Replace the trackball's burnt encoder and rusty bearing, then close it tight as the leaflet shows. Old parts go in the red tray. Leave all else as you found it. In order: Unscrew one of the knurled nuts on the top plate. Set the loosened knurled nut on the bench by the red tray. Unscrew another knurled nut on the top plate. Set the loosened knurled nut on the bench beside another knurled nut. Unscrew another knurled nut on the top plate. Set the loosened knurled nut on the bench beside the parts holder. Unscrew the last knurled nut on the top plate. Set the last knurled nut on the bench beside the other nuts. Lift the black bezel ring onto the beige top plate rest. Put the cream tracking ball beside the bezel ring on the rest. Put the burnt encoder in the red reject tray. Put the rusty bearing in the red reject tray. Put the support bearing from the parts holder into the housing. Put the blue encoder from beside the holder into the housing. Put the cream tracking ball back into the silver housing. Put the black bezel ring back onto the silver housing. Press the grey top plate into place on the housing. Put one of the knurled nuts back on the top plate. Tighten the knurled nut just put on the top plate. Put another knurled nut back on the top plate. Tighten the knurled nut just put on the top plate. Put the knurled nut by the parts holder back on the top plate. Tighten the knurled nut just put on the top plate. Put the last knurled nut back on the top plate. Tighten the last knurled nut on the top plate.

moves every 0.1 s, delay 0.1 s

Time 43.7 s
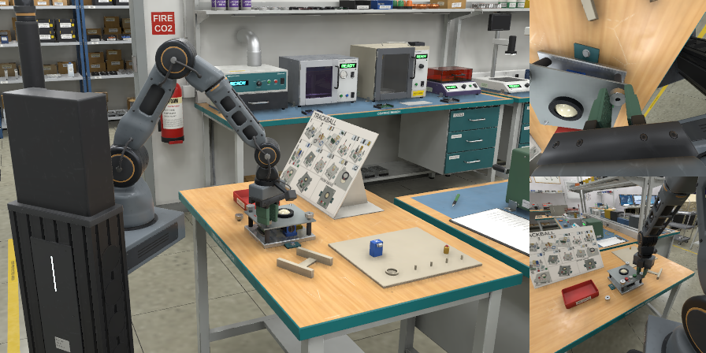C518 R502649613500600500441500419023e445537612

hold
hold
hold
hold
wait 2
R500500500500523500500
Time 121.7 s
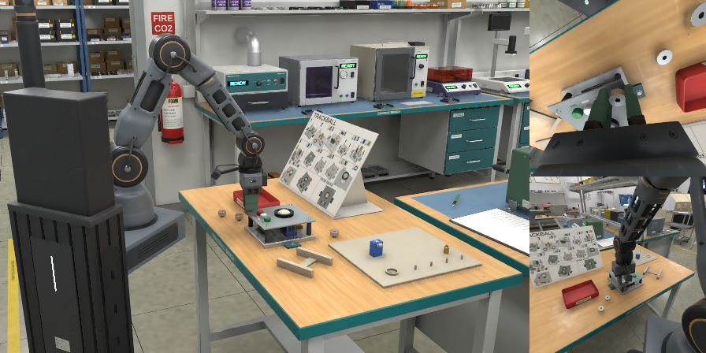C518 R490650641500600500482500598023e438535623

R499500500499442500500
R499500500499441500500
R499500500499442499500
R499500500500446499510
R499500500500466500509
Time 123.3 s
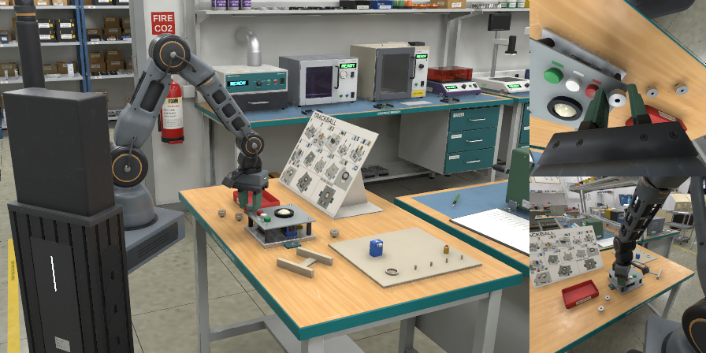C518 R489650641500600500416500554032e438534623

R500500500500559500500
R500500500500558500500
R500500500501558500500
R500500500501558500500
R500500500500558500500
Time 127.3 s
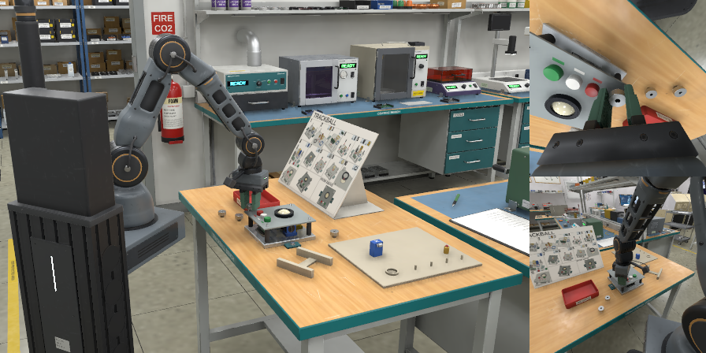C518 R490650641500600500405500530023e438535623

R500500500500444499500
R500500500500444499500
R500500500500444499500
R500500500500444499500
R500500500500444499500
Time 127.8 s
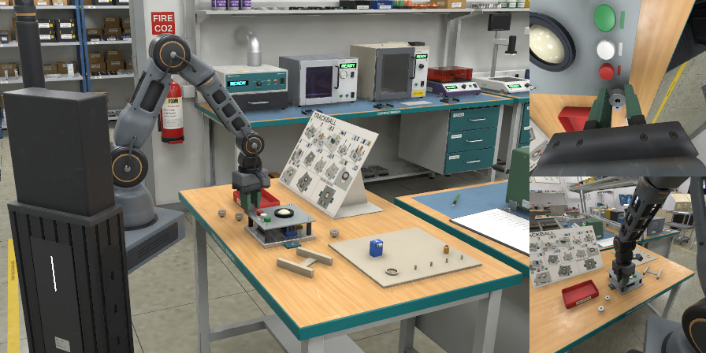C518 R489650641500600500426500432023e438534623

R500500500500443499500
R500500500500447499510
R500500500500466499509
hold
hold
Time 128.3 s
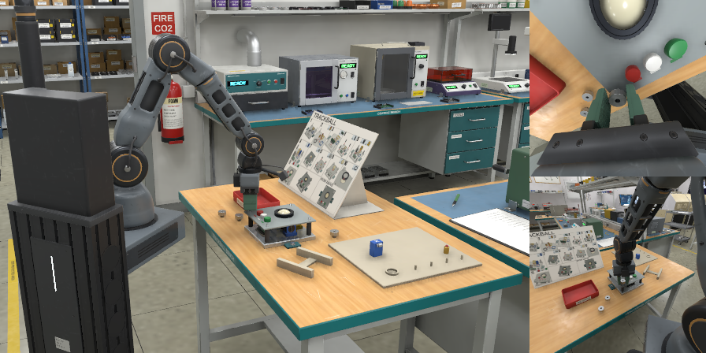C518 R489650641500600500500500400032e438534623

hold
R500500500500500500500
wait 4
R500500500500524500500
R500500500500547500500
R500500500500555500500
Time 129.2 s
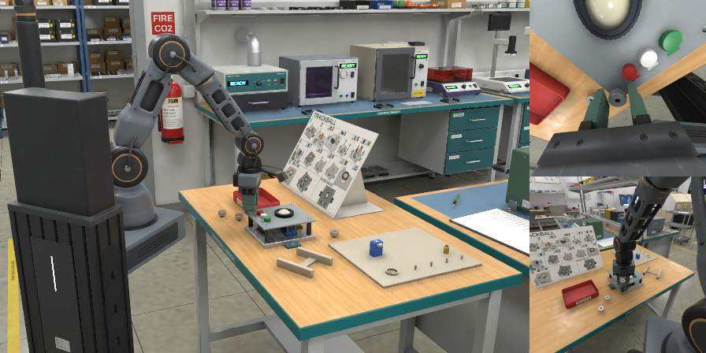C518 R489650641500600500476500403032e438534623

R500500500500556500500
R500500500501556500500
R500500500501557500500
R500500500500557500500
R500500500500556501500
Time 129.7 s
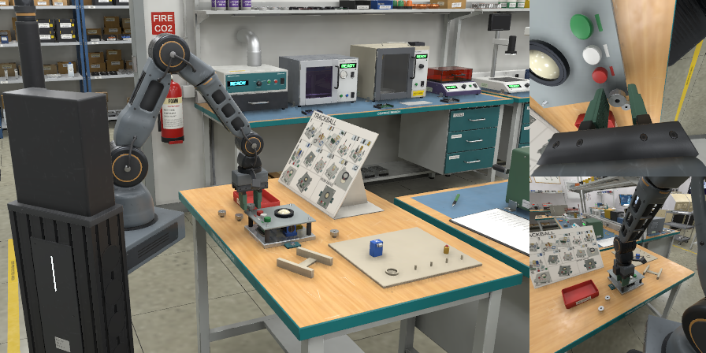C518 R489650641501600500404500473032e438534623

R500500500501556501500
R500500500500556500500
R500500500500556500500
R500500500500556500500
R500500500500556500500
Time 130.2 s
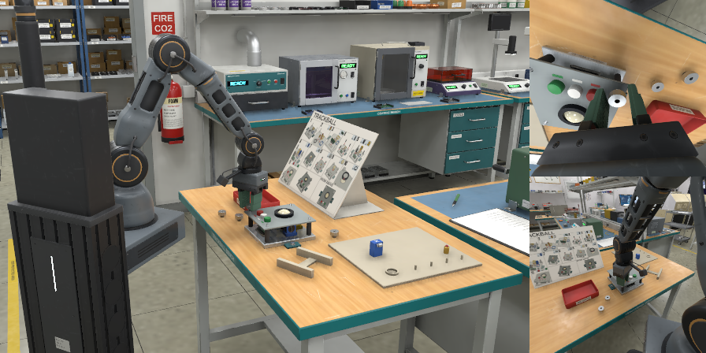C518 R489650641500600500429500570032e438534623

R500500501501556500500
R500500500501556500500
R500500499500556500500
R500500500500557500500
R500500501501556500500
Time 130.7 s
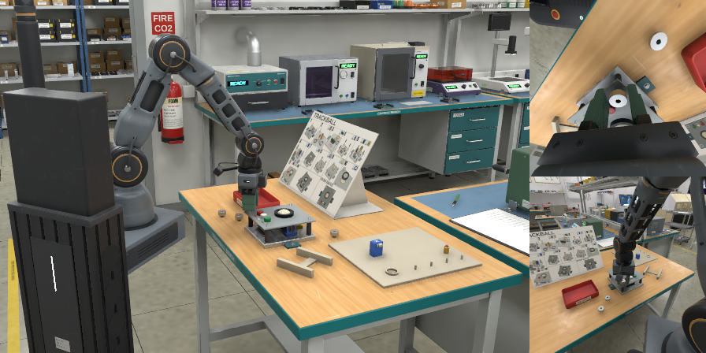C518 R489650641500600500527500596032e438534623

R500500500501555500500
R500500500500556500500
R500500500500557500500
R500500500501556500500
R500500500501556500500
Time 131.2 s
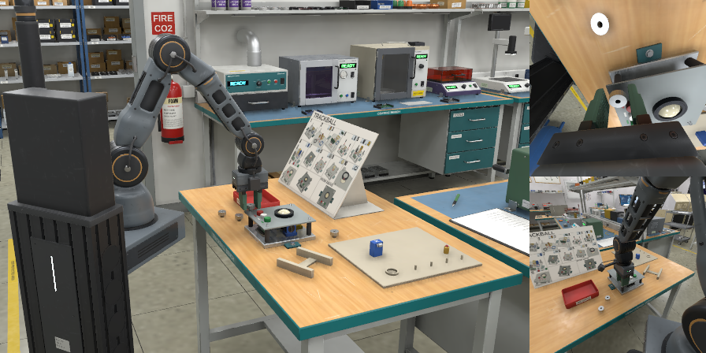C518 R489650641500600500597500524032e438534623

R500500500500555500500
R500500500500556500500
R500500500501552500483
R500500500501533500500
R500500500500512500500
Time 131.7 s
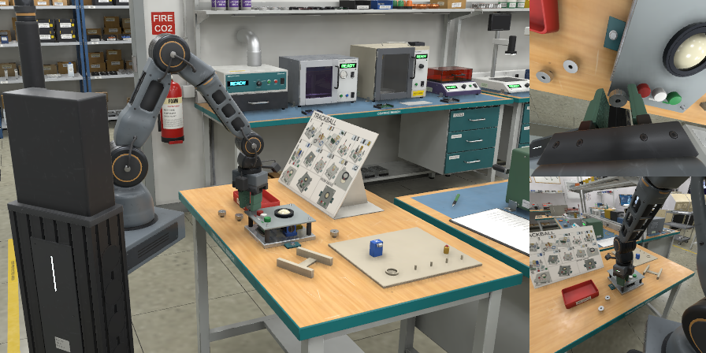C518 R489650641500600501574500433032e438534623

hold
hold
hold
R500500500500496500500
R500499500500476500500
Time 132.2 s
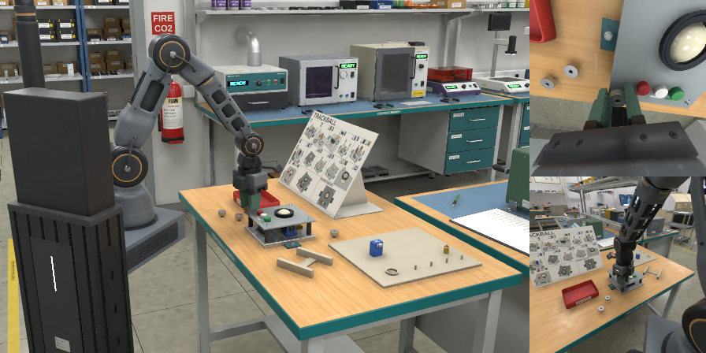C518 R489650641500600500571500430023e438534623

R500499500500455500500
R500499500499445500500
R500499500499443500500
R500499501500442500500
R500499501500443500500
